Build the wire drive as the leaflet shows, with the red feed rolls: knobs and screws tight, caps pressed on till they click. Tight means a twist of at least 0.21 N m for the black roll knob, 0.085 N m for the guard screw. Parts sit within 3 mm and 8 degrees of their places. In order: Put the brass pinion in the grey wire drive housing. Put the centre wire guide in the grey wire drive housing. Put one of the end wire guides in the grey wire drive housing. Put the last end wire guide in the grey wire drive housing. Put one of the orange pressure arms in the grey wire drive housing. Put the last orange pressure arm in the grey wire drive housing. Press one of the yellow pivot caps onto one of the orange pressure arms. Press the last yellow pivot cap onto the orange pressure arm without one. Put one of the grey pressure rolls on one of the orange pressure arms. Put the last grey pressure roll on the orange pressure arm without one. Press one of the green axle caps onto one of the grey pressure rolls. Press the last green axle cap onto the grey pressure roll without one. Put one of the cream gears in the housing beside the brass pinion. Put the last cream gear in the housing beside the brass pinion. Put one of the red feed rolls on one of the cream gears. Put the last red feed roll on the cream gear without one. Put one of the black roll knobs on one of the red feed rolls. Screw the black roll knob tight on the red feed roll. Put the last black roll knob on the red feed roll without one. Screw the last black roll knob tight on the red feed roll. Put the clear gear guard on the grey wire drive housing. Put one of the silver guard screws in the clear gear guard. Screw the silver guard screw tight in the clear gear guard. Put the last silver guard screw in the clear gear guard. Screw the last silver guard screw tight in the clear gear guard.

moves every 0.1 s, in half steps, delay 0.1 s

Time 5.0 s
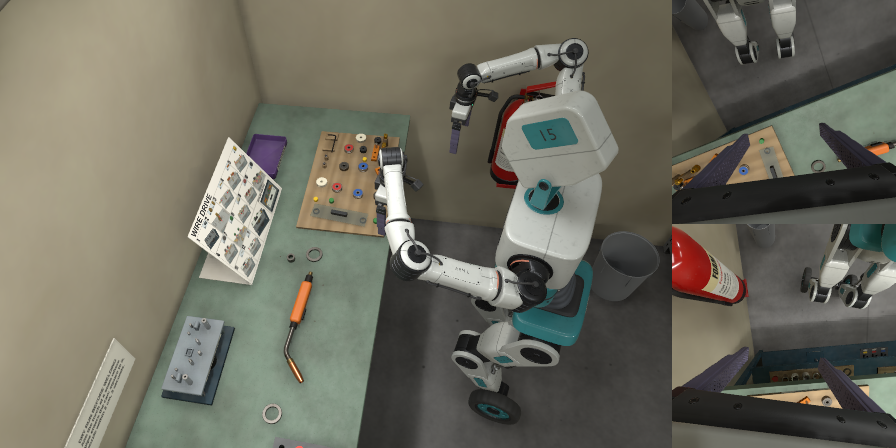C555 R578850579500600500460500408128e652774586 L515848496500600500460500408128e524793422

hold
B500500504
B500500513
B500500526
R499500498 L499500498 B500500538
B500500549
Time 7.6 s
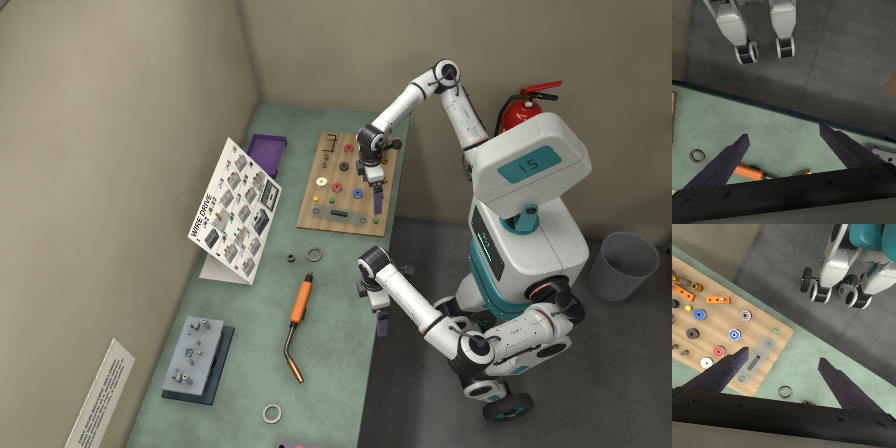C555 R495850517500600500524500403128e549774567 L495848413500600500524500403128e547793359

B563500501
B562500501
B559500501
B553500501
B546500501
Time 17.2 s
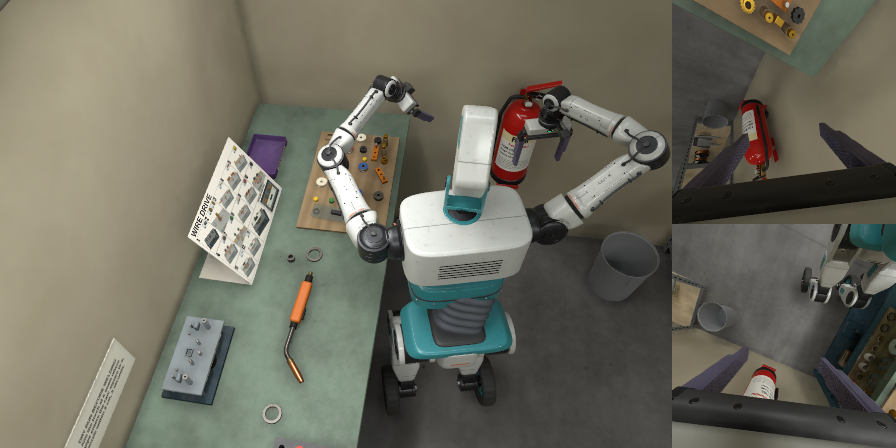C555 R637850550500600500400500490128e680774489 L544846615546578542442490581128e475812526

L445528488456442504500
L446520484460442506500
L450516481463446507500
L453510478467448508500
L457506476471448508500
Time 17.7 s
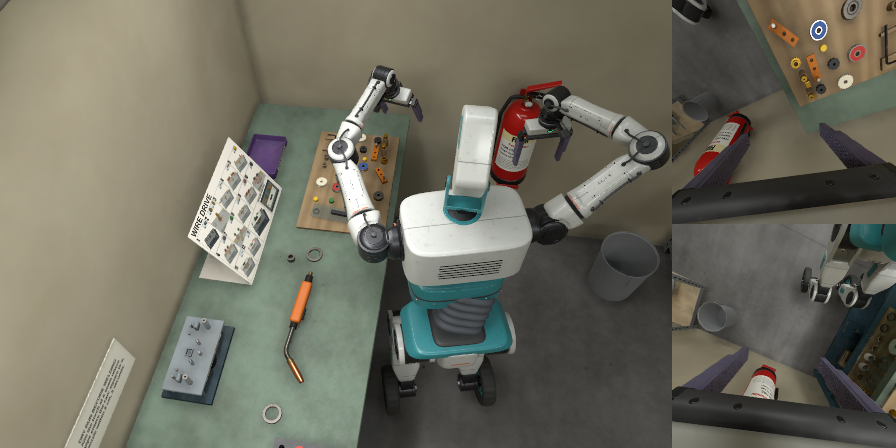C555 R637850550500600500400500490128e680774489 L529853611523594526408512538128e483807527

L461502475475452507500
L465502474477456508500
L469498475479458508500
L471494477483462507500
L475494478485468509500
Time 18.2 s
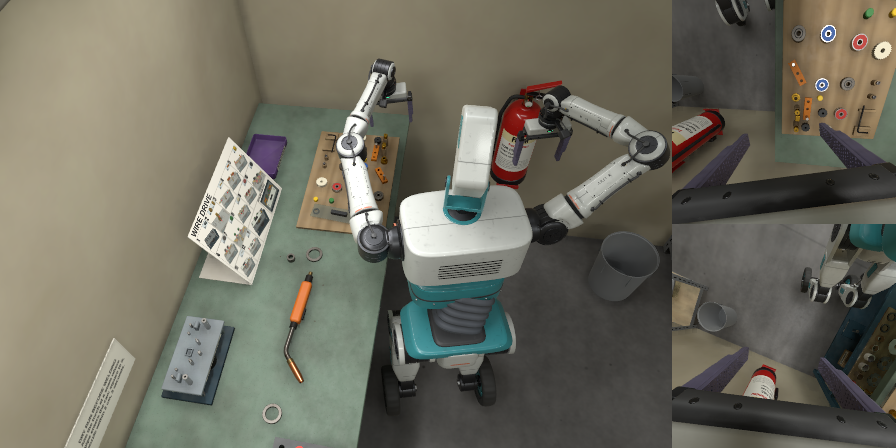C555 R637850550500600500400500490128e680774489 L519853604508599511401509492128e488804528

L480496479487472507500
L484496483489476506500
L485496485493480505500
L490496488495484505500
L492496491494488503500
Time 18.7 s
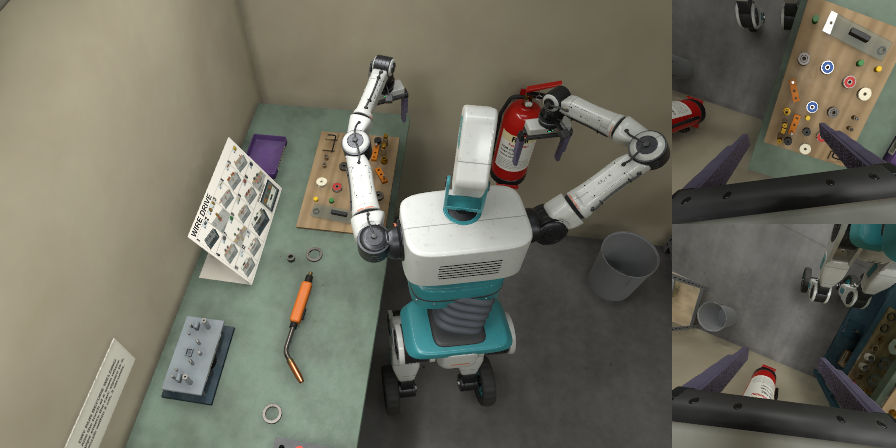C555 R637850550500600500400500490128e680774489 L514852599501600502405502468128e491803528

hold
L500500498500498500500
hold
L500500500
hold
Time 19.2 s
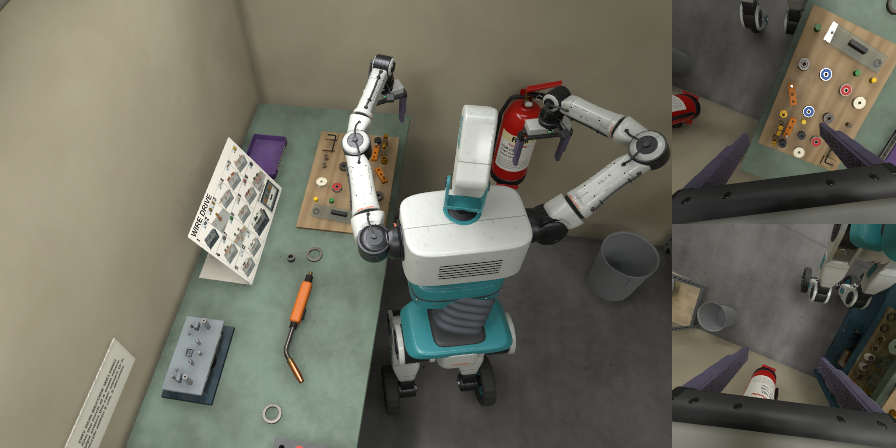C555 R637850550500600500400500490128e680774489 L513851598500600500407500463128e491802528

hold
hold
L500524500500500500460
L500554500500500500460
L498586500498500500460
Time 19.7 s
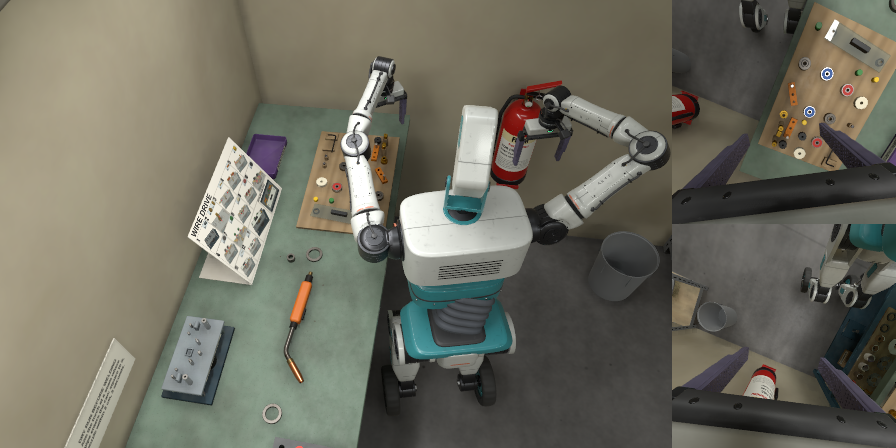C555 R637850550500600500400500490128e680774489 L513857598500600500407500463122e489806528

L500606502500500500460
L500616502500500500460
L500610500500500500460
L500586500500500500468
L500558500
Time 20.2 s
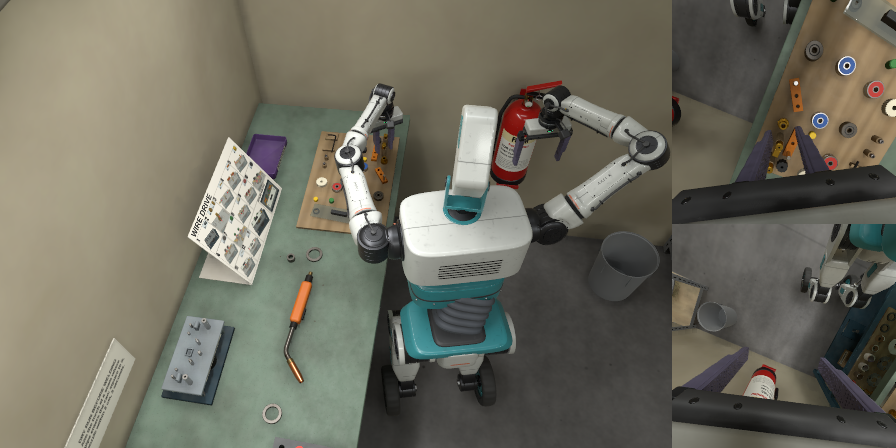C555 R637850550500600500400500490128e680774489 L513886598500600499407499463029e485821529

L500530500
hold
L500500500
hold
L500502500
L502514500
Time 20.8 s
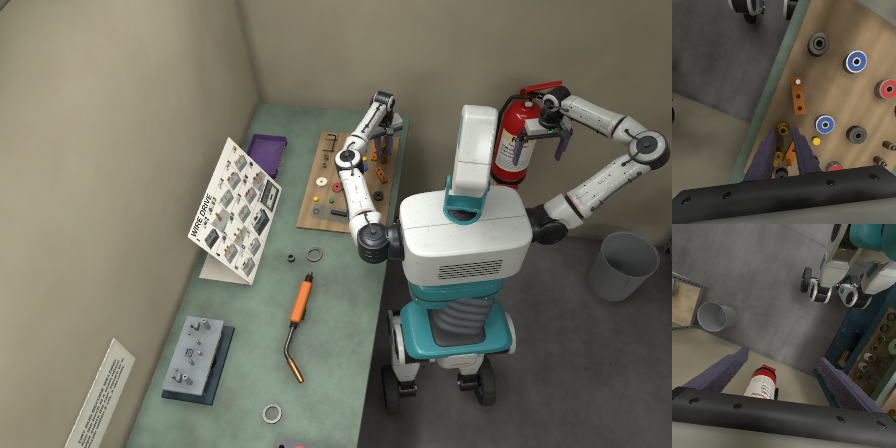C555 R637850550500600500400500490128e680774489 L513890598500600500407500463029e484823529

L504526497
L504528497
L500522500
L500514500
hold
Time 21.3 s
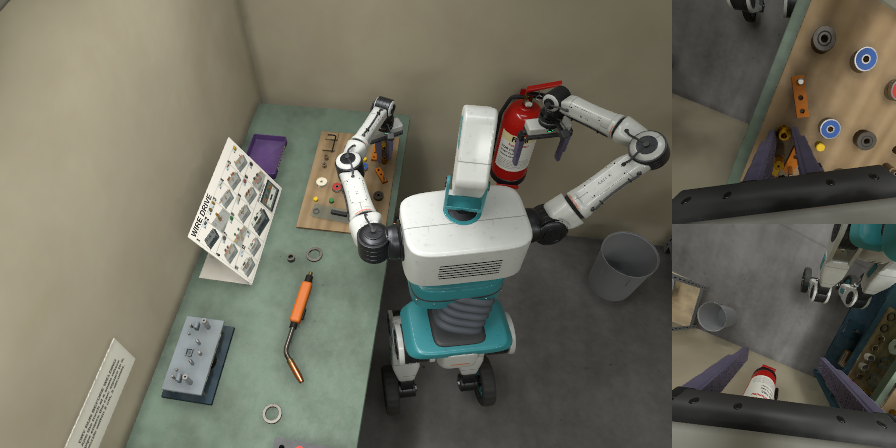C555 R637850550500600500400500490128e680774489 L514896598500600500407500463029e485827529

hold
hold
L500498500500500500471
hold
hold
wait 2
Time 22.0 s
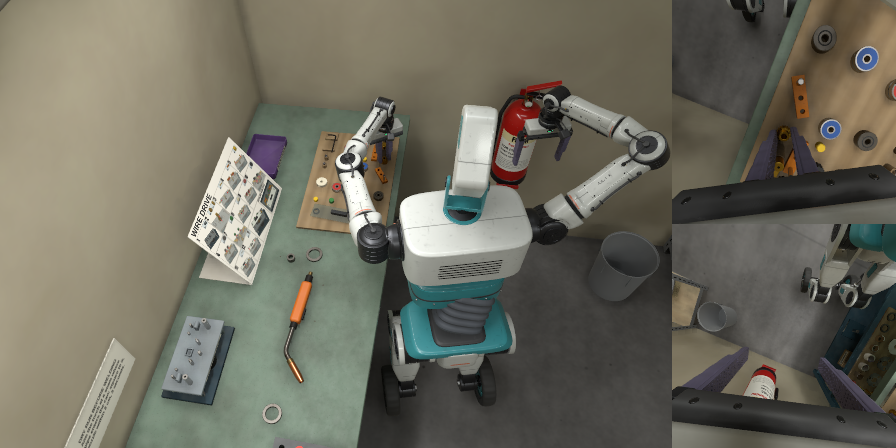C555 R637850550500600500400500490128e680774489 L514896597500600500407500463017e484827529

hold
L498486498
L495462495
L477450478500498500500e450474485
L449456449500492500500e407474471
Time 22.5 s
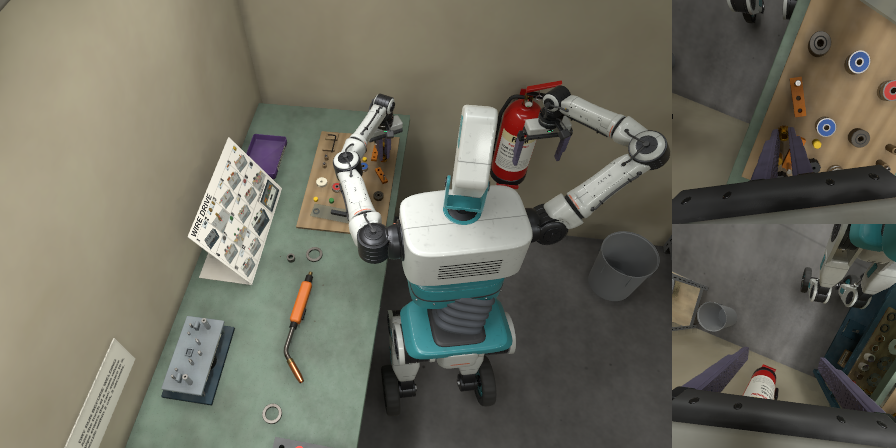C555 R637850550500600500400500490128e680774489 L512889595499600500407499463017e479823527

L425468429500486498500
L413480417498484498500
L409486409496486499500
L409490407498486498500
L409490407498484500500
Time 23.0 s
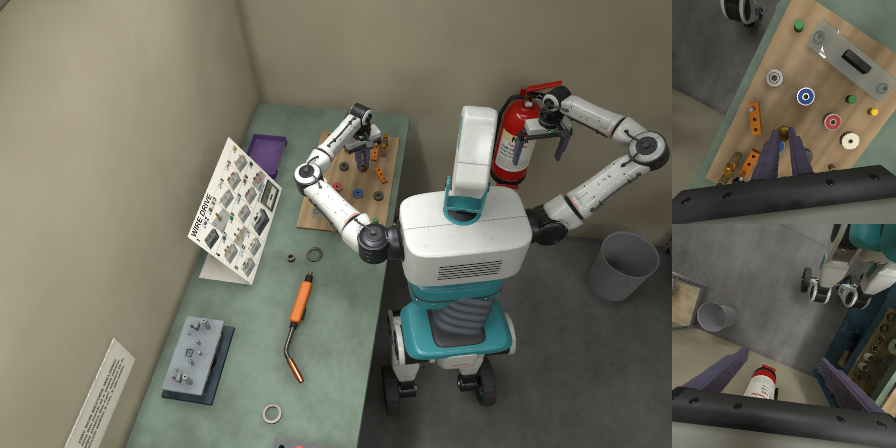C555 R637850550500600500400500490128e680774489 L489883573500600501413501451017e448822509

L411490407496484501500
L413490407496484501500e431492403
L415488404498484500500e437488394
L414488402498484500500
L416490402498484498500
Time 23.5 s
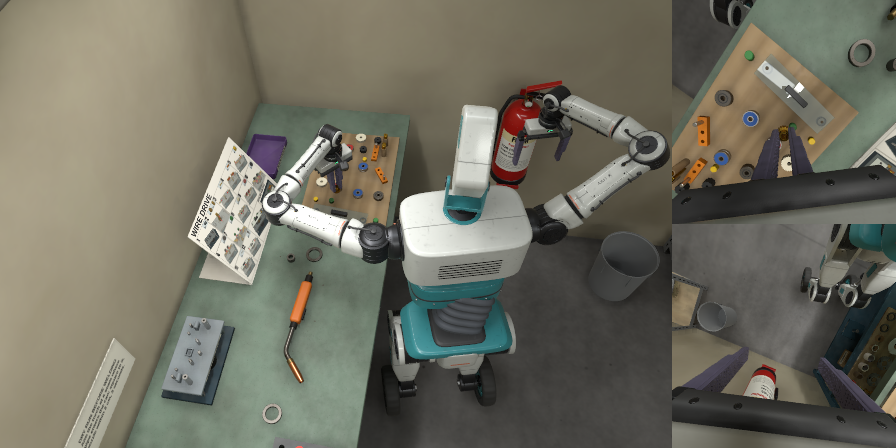C555 R637850550500600500400500490128e680774489 L465880546500600501422500438017e429820480

L417488404498484498500
L417488404498484500500
L418488402498484500500
L420488399498484500500
L424490398498486500500
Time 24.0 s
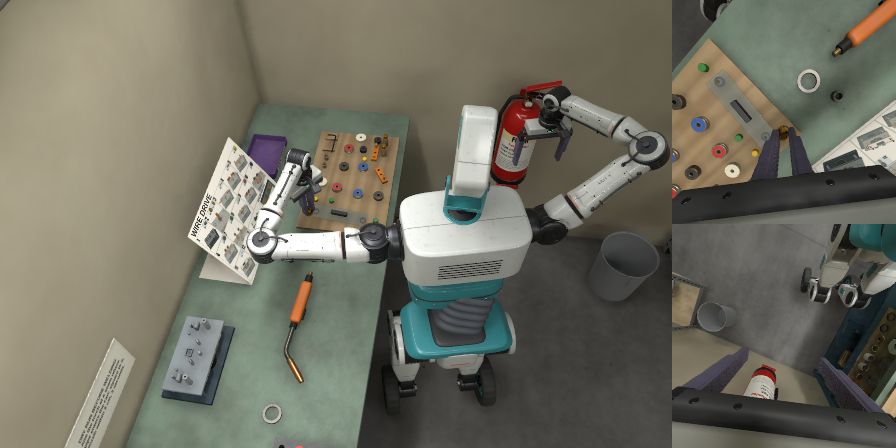C555 R637850550500600500400500490128e680774489 L442876519500600501432501427017e424819446

L426490398498486500500
L424488398498484500500e527502395
L424488398498484500500e533506404
L426488398498484500500e538506411
L428488398498484500500
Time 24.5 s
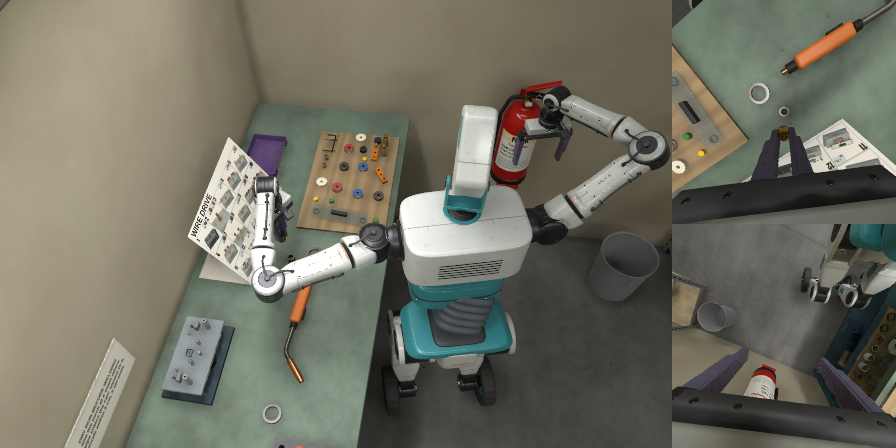C555 R637850550500600500400500490128e680774489 L421873491501600501444501417017e433819417

L432490397498484500500e545486426
L433490395498486502500e546476434
L433486393498486502500e542486445
L433486393498484500500
L433490395498484500500
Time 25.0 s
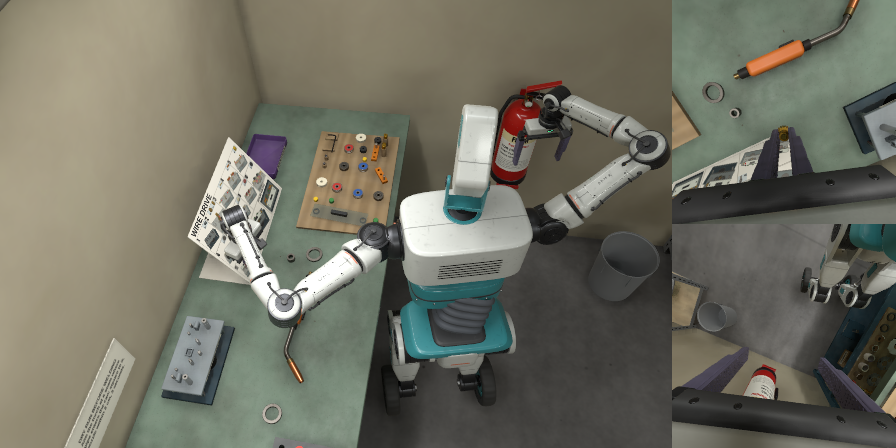C555 R637850550500600500400500490128e680773489 L400870458501600500458501409017e445816401

L433490393498484502500
L435488392498484502500
L439488392498486502500
L440488389498486502500e505500495
L440488389498484502500e498496502
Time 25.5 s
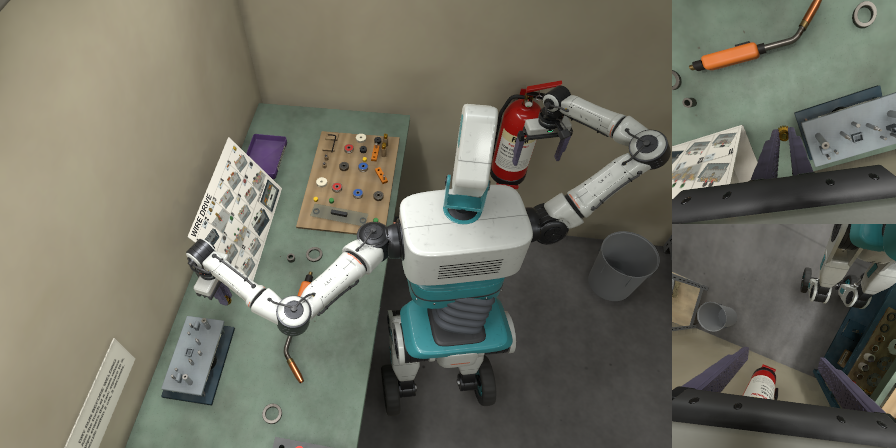C555 R637850550500600500400500490128e680774489 L385867430501600501470501405017e450814396

L441490391498484500500
L441488391498486500500
L447504402498486502500
L456534421496488503500
L470550449496494503500
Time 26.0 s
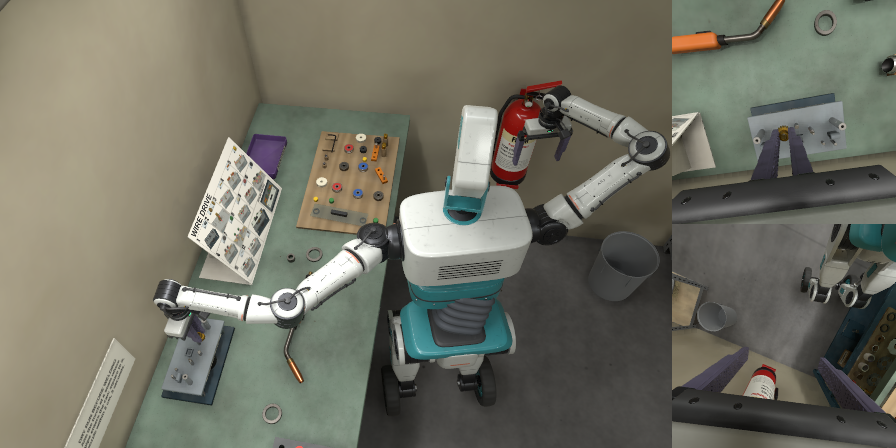C555 R637850550500600500400500490128e680774489 L370868402501600501483501401017e444813402

L484546479
L493530497
L498512502
hold
hold
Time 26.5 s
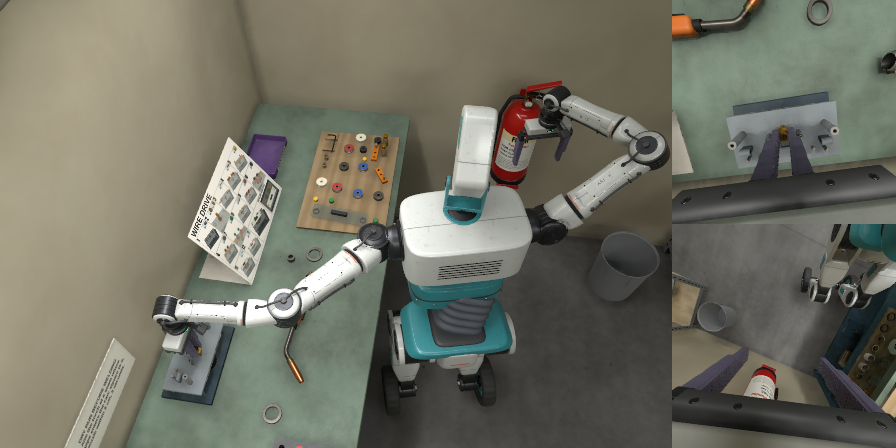C555 R637850550500600500400500490128e680774489 L368875399500600500484500401017e443816403

hold
hold
L498500502
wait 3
L504498501
L509498502
L506500501
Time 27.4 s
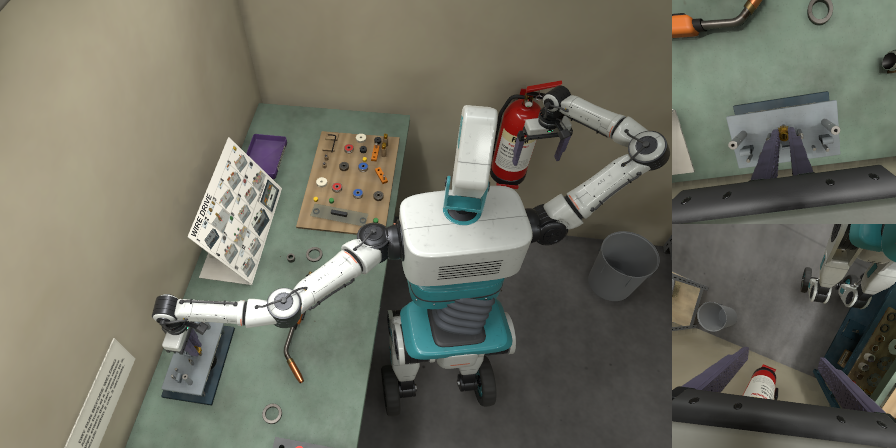C555 R637850550500600500400500490128e680774489 L369875399500600500484500401017e444816402

hold
L498506500
L500508500
L500508500
L500506500
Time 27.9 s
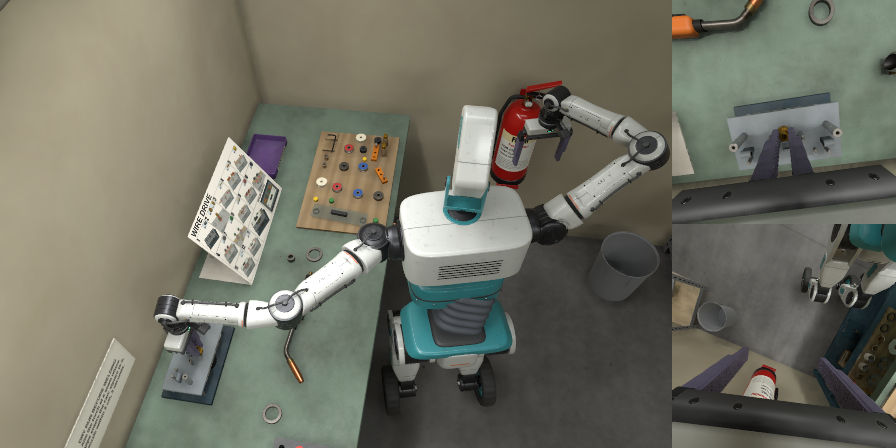C555 R637850550500600500400500490128e680774489 L369877399500600500484500401017e444817401

hold
hold
hold
L500510502
L500522502
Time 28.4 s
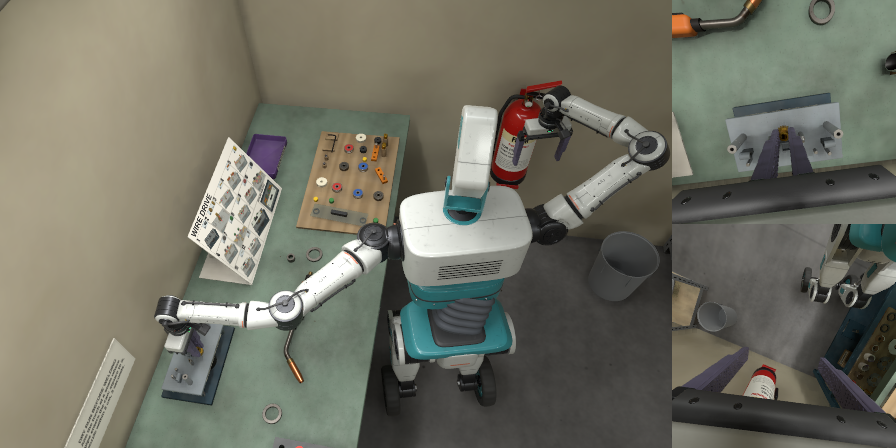C555 R637850550500600500400500490128e680774489 L369878399500600500484500401017e444817401

L500522502
L500514500
L500506500
hold
hold
L500504502502498500515
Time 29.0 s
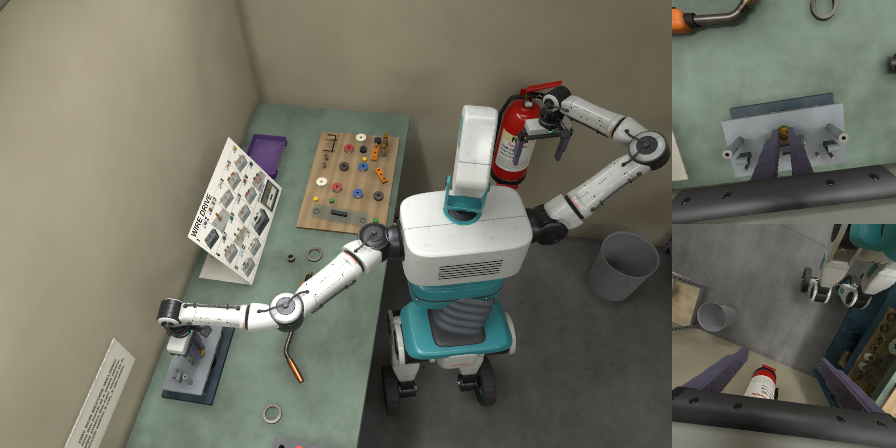C555 R637850550500600500400500490128e680774489 L369881399500600500484500401017e444819401

L500504502502498500511
hold
L500502500
L500490498
L500472498
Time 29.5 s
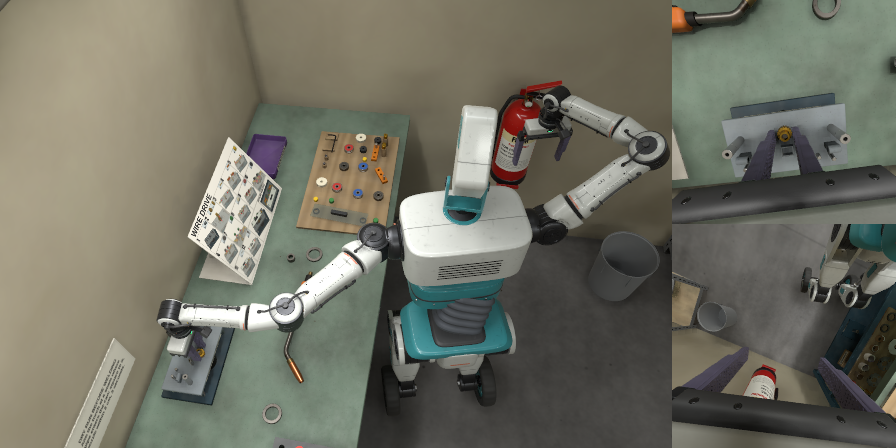C555 R637850550500600500400500490128e680774489 L369881399500600501485501401028e444819401

L500452500
L500436500
L500436500
L500450500
L500470500
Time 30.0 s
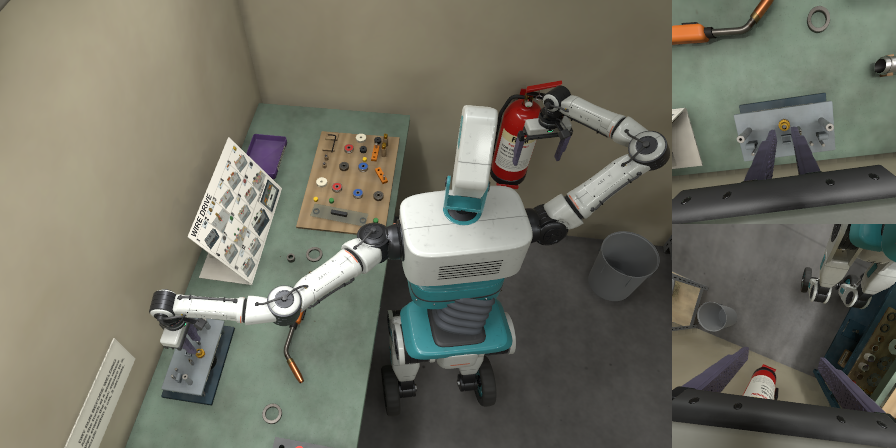C555 R637850550500600500400500490128e680774489 L369866400500600501485501401028e443812403

hold
L500498500
hold
hold
B500500495
B500500481
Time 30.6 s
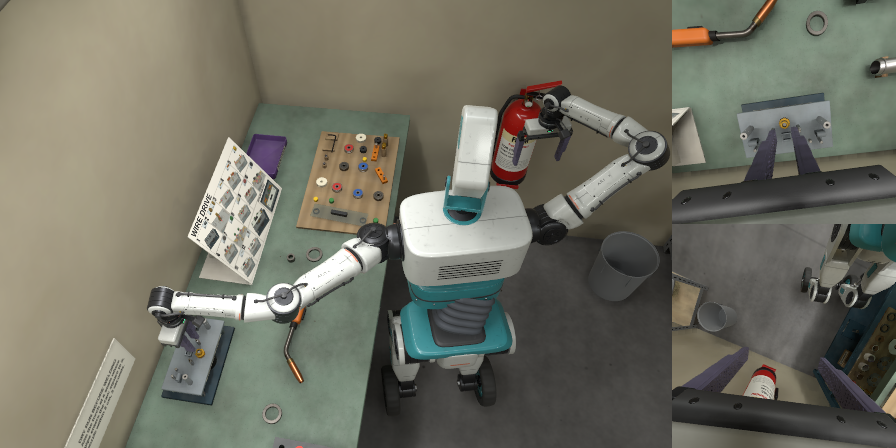C555 R638850550500600500400500491128e680774488 L369864400500600501484501401028e443811404

L500500502 B500500464
R502500500 L499500504 B500500450
B500500442
L501500502498502501500 B500500442
B500500449
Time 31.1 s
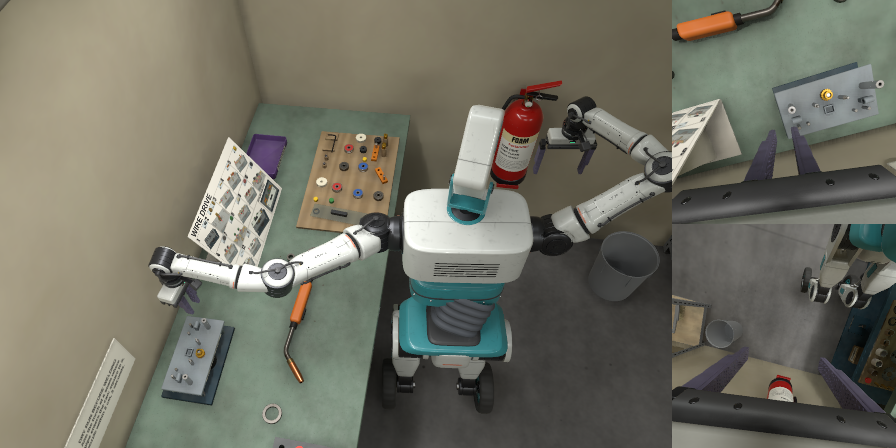C555 R656850534500600500400500510128e686774465 L364864438500600500465500406028e437811427

L499500498 B500500463
B500500480
L498500496
R498500501 L500500496502498499500
hold
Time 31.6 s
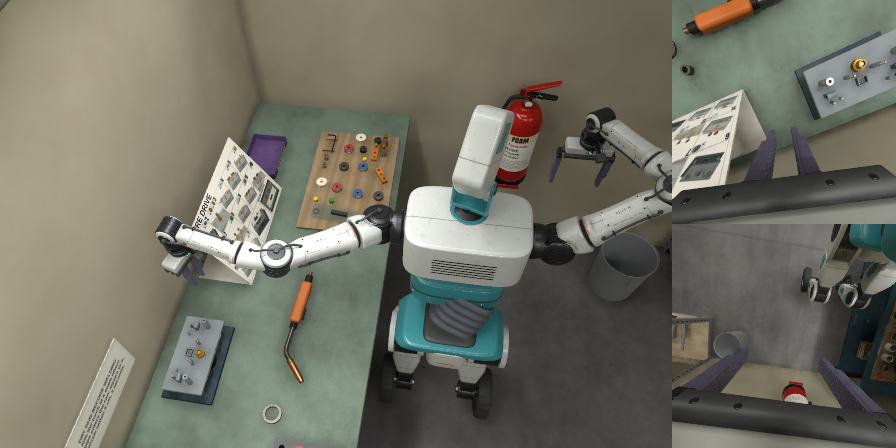C555 R662850527500600500401500517128e687774456 L364864452500600500459500409028e436811437

L500500500500500500500
hold
hold
L500474500
L504446505
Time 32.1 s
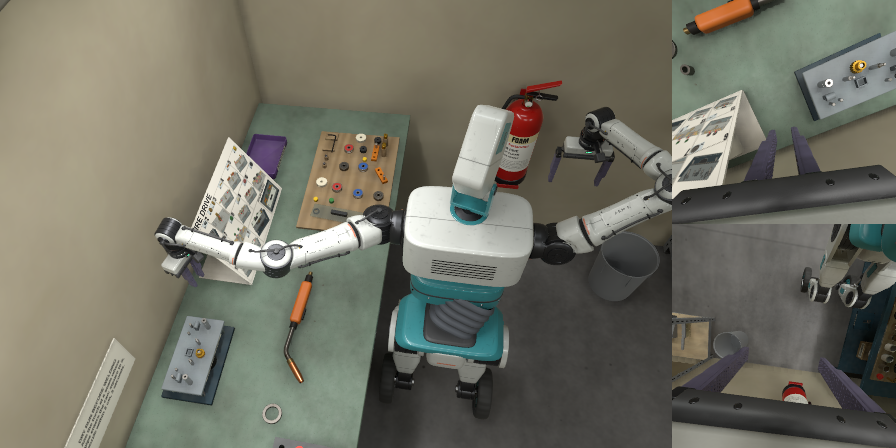C555 R662850527500600500401500517128e687774456 L363862452500600500459500409028e436809437

L523440524500506500500
L545452547500512500500
L565478569500516500500
L579504584500520500500e523496460
L587518591501524497500e519492471
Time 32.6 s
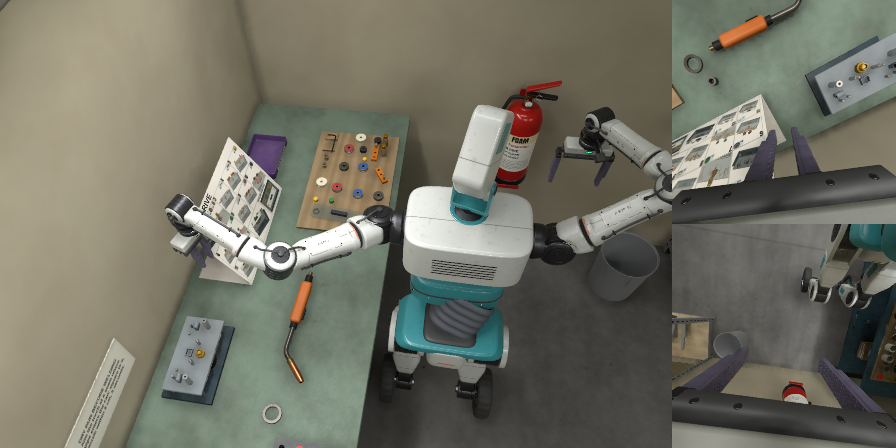C555 R662850527500600500401500517128e687774456 L377852467499600499448499414028e440806430

L590520592501524497500
L588518593503522496500
L588518593503522496500
L589518595501524497500
L589518595501524497500
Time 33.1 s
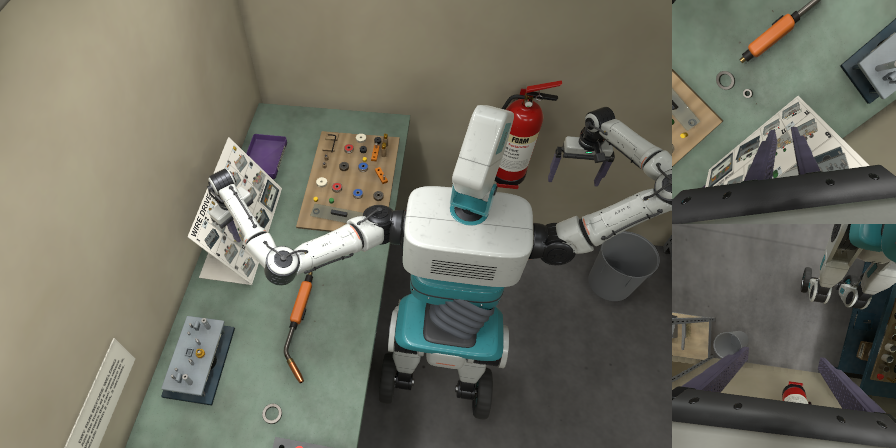C555 R662850527500600500401500517128e687774456 L401857492499600499431499428028e440807430

L589518597501524497500
L589518595502522499500e472520552
L589518595502522499500e469528560
L586518594501524497500
L586518594501524497500
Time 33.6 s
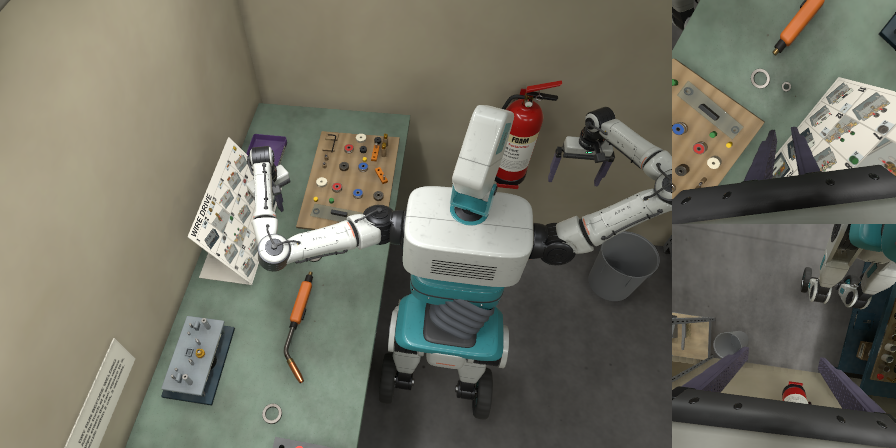C555 R662850527500600500401500517128e687774456 L426862518499600499416499445028e432811446

L588518593502522499500
L588518593502522499500
L588516593501524497500
L587516591501524497500
L585518592502522499500
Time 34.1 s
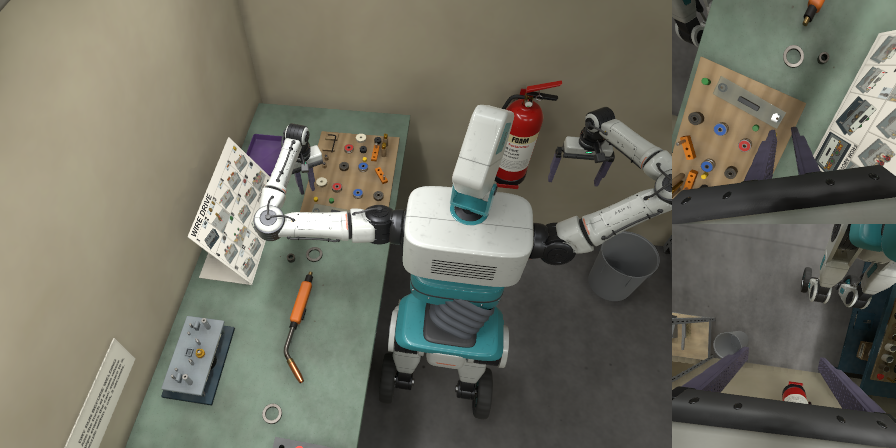C555 R662850527500600500401500517128e687774456 L450867544500600499406500466028e428815475

L585518592502522499500
L587516591502524499500
L587516591503522501500
L588516593503522501500e554526611
L585518592500524500500e561514602
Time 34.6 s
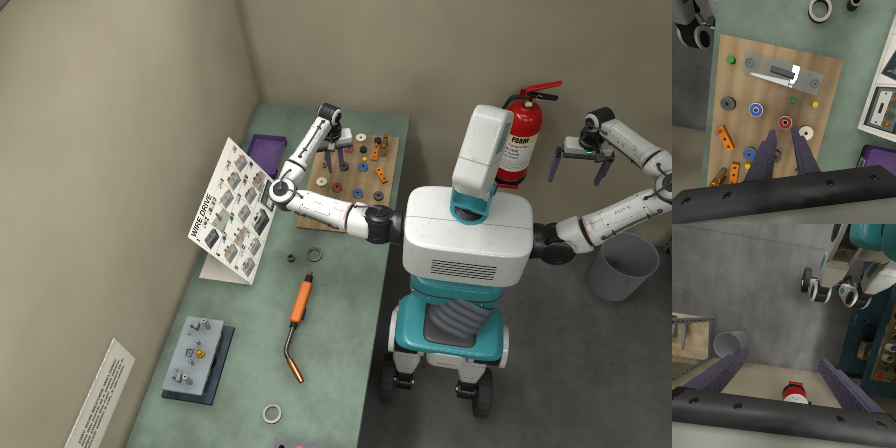C555 R662850527500600500401500517128e687774456 L474872570500600499401500487028e439825508

L585518592502524499500
L586516594503522501500
L586516594503522501500
L586516594502524499500
L585518592504524498500
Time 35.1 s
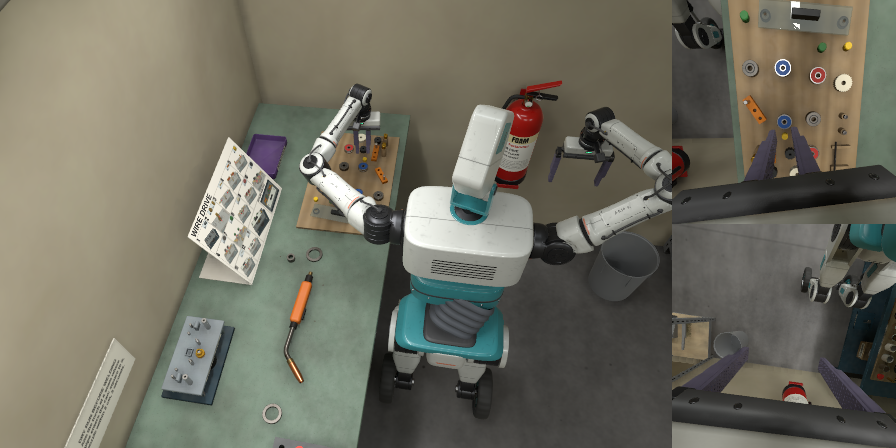C555 R662850527500600500401500517128e687774456 L499877596500600498400500509028e463827534

L578522587504522500500
L566530577503520501500
L542540550503512501500
L519546524
L501530511
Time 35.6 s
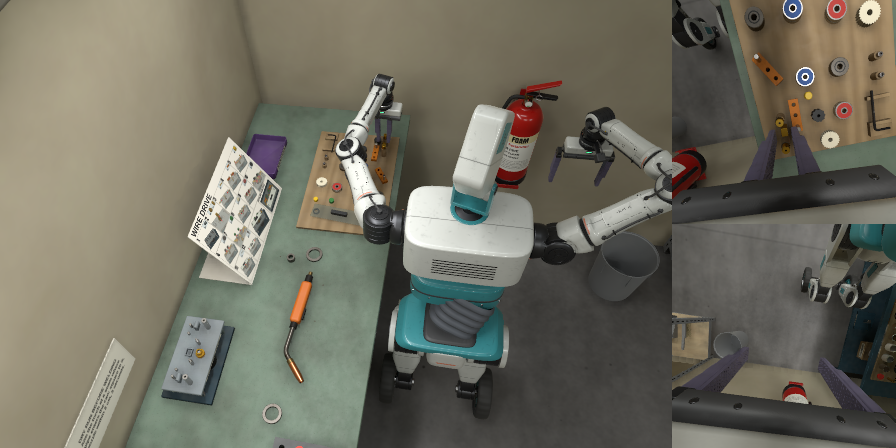C555 R662850527500600500401500517128e687774456 L514886612500600498403500523028e486827544

L498510505
hold
hold
hold
hold
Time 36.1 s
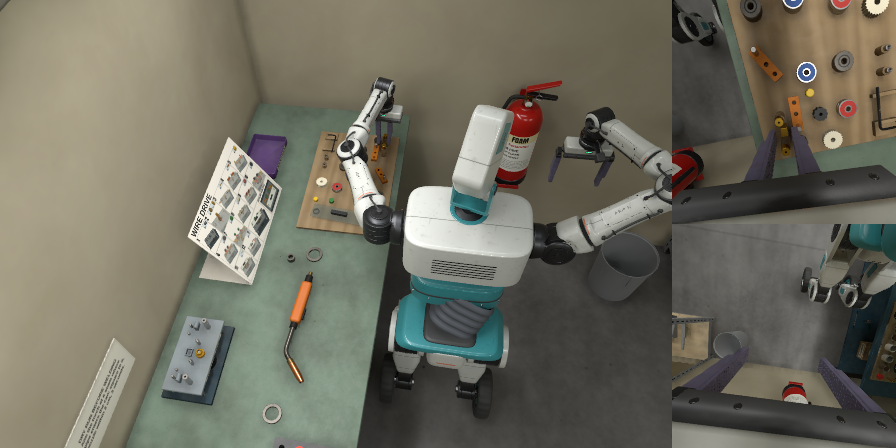C555 R662850527500600500401500517128e687774456 L514887613500600500403500523028e486828544

L497500499
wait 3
L500500500500500500495
hold
hold
L500500500500500500505
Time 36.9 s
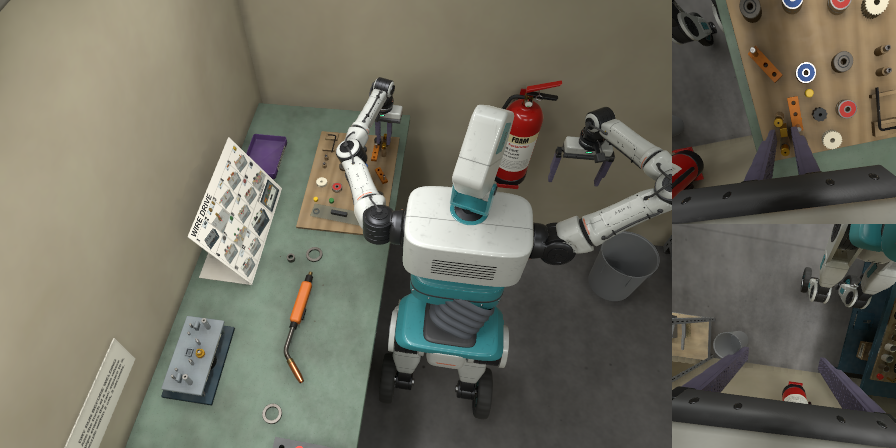C555 R662850527500600500401500517128e687774456 L514887613500600500403500523022e486828544

hold
hold
L500504500500498500500
L500512500500490500500
L500518500500488500500
L500522500
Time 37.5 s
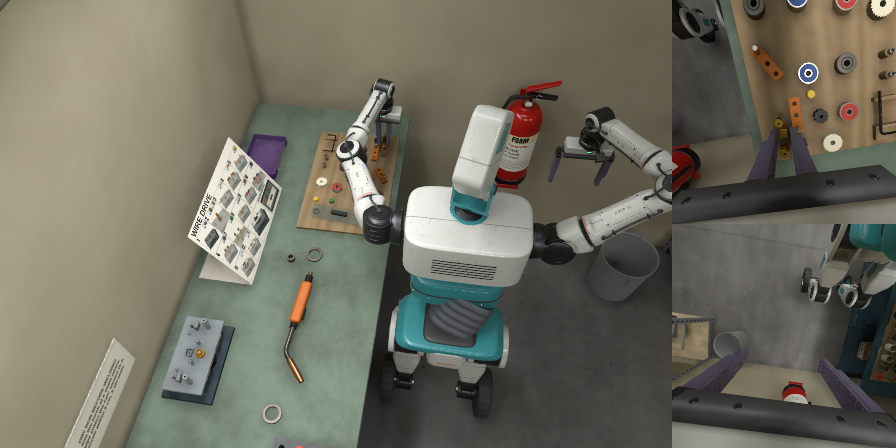C555 R662850527500600500401500517128e687774456 L514890613500600500401500517023e486829544

L500522500
L500518500
L500512500
hold
hold
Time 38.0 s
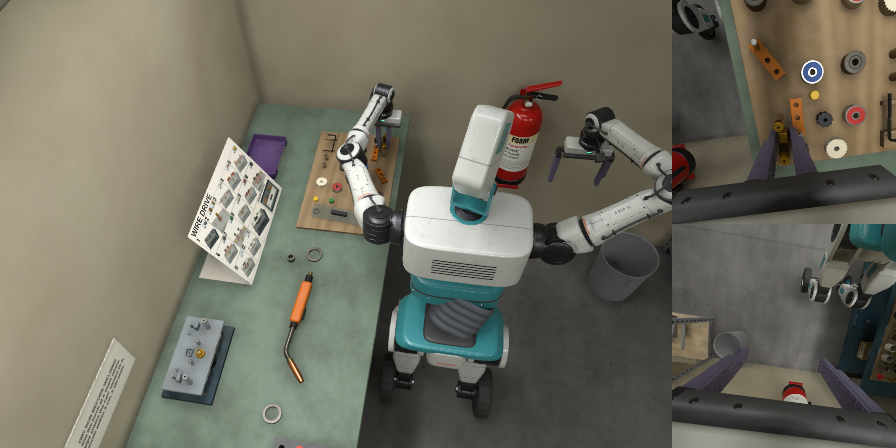C555 R662850527500600500401500517128e687774456 L514894613500600500402500517023e486831543

hold
L500500500500500500478
hold
hold
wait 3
L500490500
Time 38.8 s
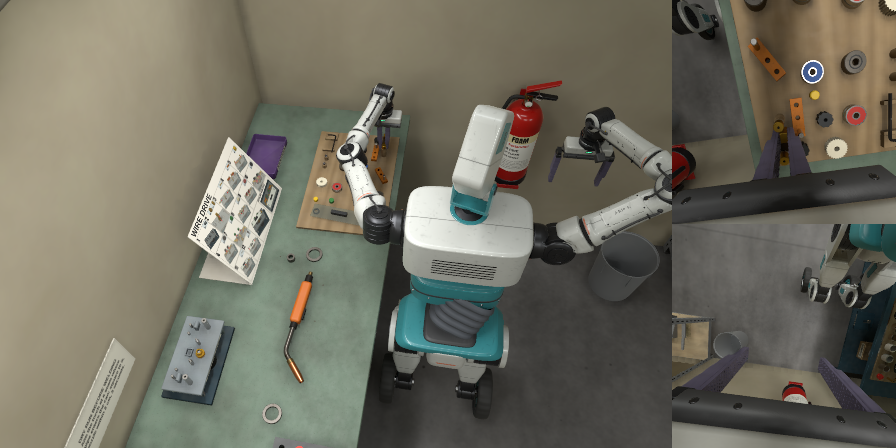C555 R662850527500600500401500517128e687774456 L514894613500600500401500517013e486831543

L500470500e496478502
L500444500
L500422500
L500422500
L500440500
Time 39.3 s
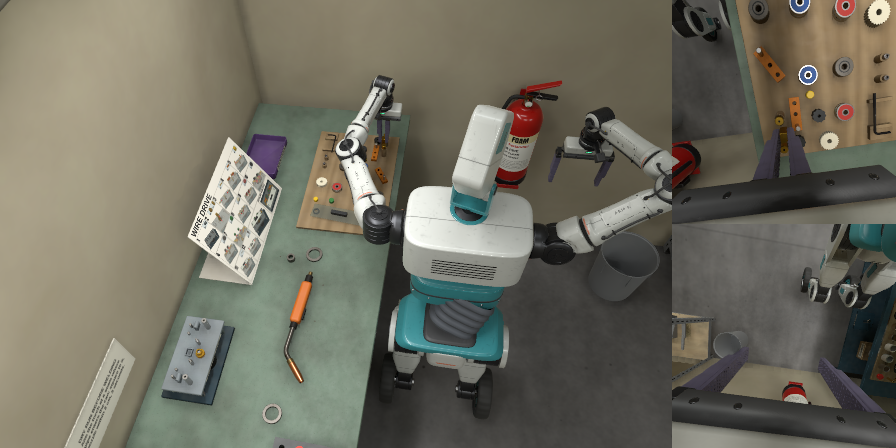C555 R662850527500600500401500517128e687774456 L514880613500600500401500517013e486823544

L500466500
L502486499
hold
hold
hold
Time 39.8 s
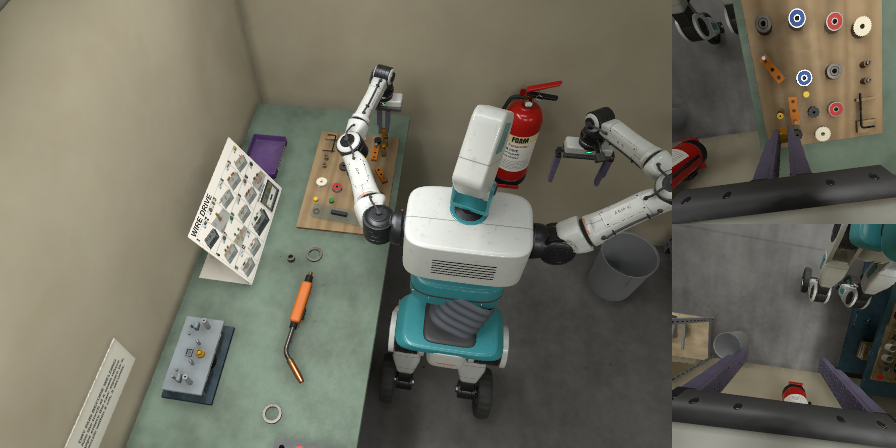C555 R662850527500600500401500517128e687774456 L514873613500600500401500517013e487821544

B496500500
B484500501
L499498498 B468500502
B456500502
B452500502
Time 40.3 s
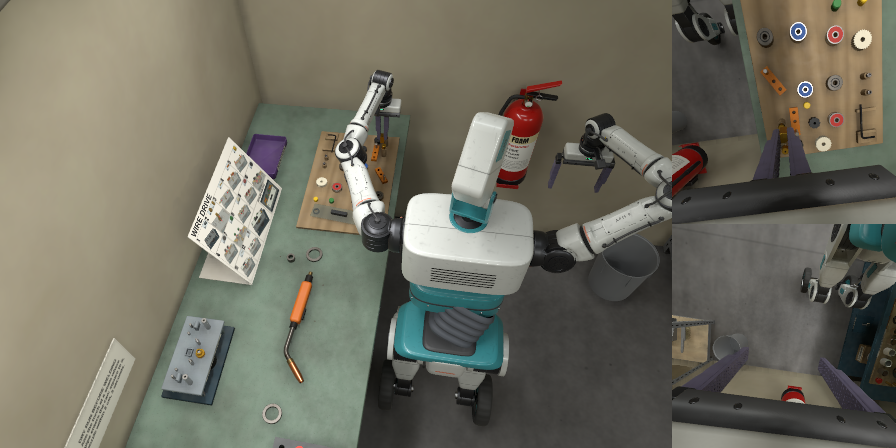C555 R659850515500600500401500516128e684774445 L511874600500600499401500517013e484821532

B457500502
B468500502
B484500501
hold
hold
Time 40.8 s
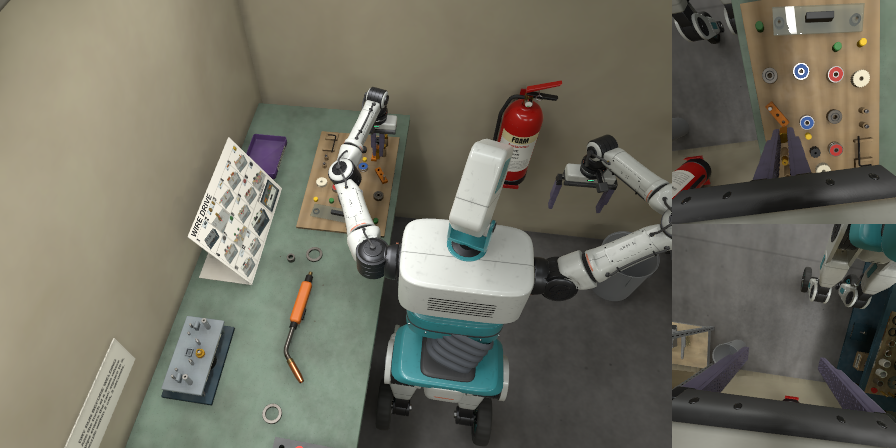C555 R656850501500600500401500516128e682774431 L508873585500600500401500516013e481821517

hold
hold
hold
hold
L482498480
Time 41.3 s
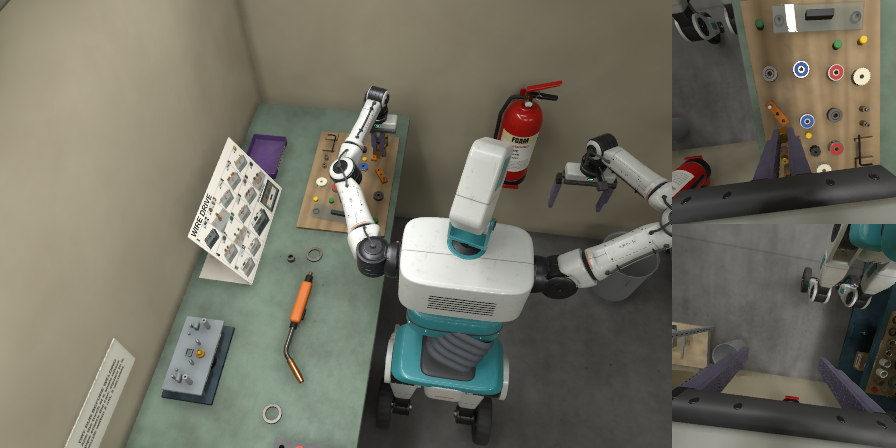C555 R657850502500600500401500516128e682774431 L508874586500600500401500516013e481821518

L461496456
L439494432
L426494414
L417494405
L416494403
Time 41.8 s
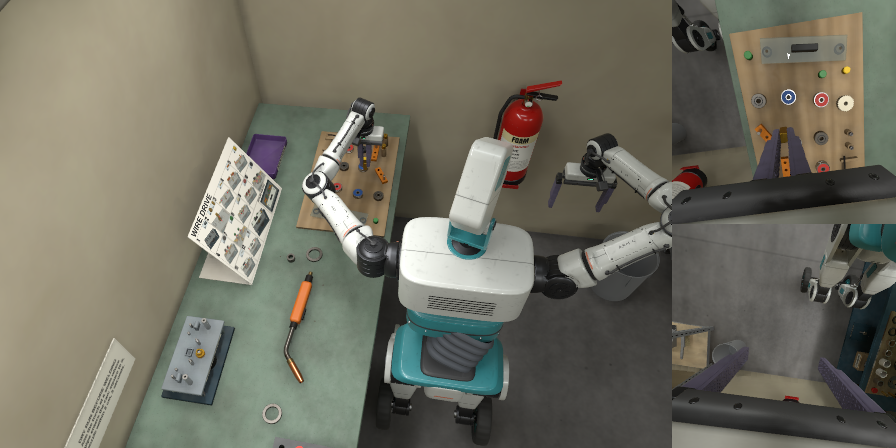C555 R657850502500600500401500516128e682774431 L491872567500600501401499516013e455826504

L415492401e406494414
L415492401
L415492401
L416494403
L418494402
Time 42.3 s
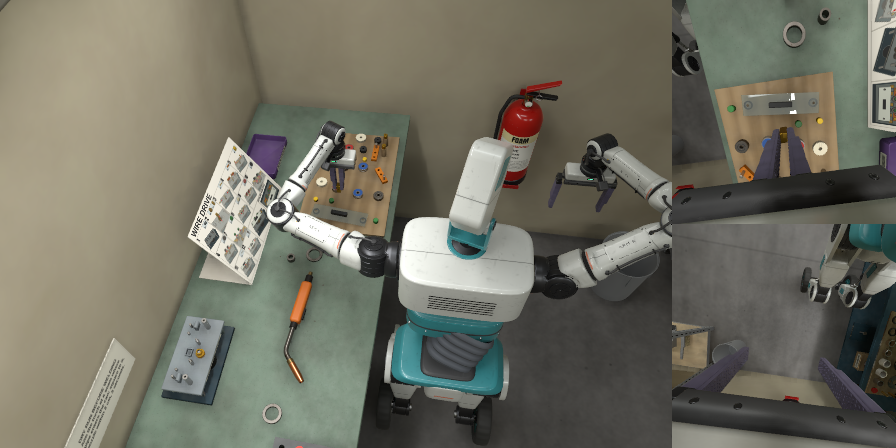C555 R657850502500600500401500516128e682774431 L468870540500600501401500516013e432823477

L417492400
L417492400
L418492402
L420492401e492466371
L420492401e504474374
